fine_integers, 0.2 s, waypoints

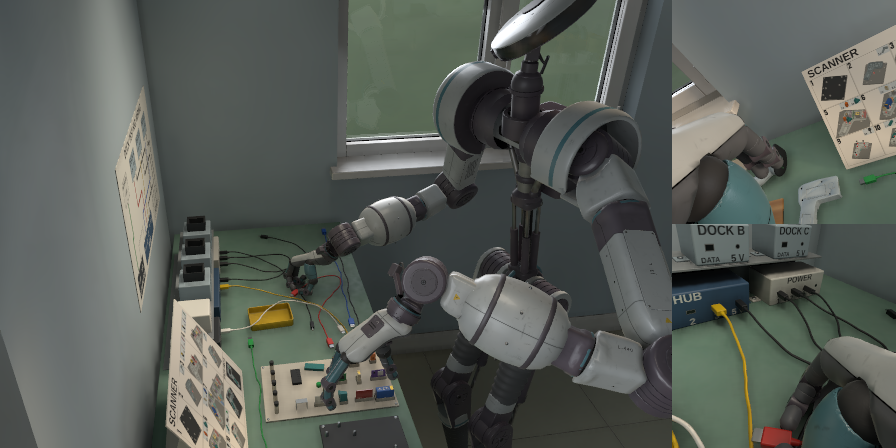R 408 -495 721, 38 17 -91, 33 -94 -4, 7, tips 24 35 133, 27 70 136, 9 55 92. L 604 273 1052, 0 0 -100, -100 0 0, 119, tips 21 14 152, 30 -130 154, 6 -130 154. Base. Camera 1069 1058 1911, -40 -78 -49, -89 46 1
40800,-49502,72125,-29317,-4877,-6229,697,2448,3473,13294,2712,6956,13594,896,5465,9242,60424,27346,105201,22214,-22213,-1,11900,2138,1350,15194,2993,-12959,15360,581,-13010,15448,0,0,0

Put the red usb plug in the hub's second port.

40801,-49504,72325,-29323,-4878,-6238,0,2548,4773,12894,2912,5856,12994,896,5365,8842,60415,27337,105175,22214,-22213,-1,11900,2133,1347,15195,2996,-12955,15362,581,-13006,15449,-6,0,2
